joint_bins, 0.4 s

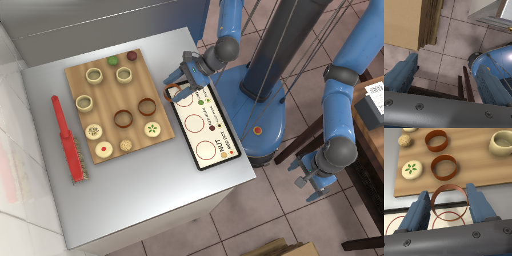R joints -27 -9 112 -42 -75 -122, 492 -163 967, 67 -38 -64, -50 -87 0, 58. L joints 16 12 105 0 -109 135, 503 333 982, 12 3 -99, -49 -87 -9, 94. Torso joints 776. Base. Camera 955 122 1986, -36 -14 -92, -58 81 10

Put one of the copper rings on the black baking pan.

102 125 119 114 116 160 149 128 128 128 128 128 128 255 128 128 128 128
